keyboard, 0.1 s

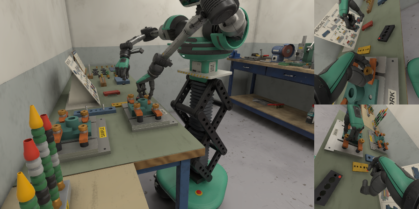R -194 251 1159, 0 100 -1, -13 -1 -99, 19, tips 16 23 107, 17 71 108, 6 44 74, -10 40 66, -22 39 59. L -59 299 976, -1 100 -1, 81 0 -59, 19, tips 17 -29 124, 25 -64 125, 4 -62 124, -10 -43 56, -22 -42 51. Base. Camera 381, 0 33 94, 100 1 0

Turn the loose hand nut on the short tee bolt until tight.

L> d1 e2 x15
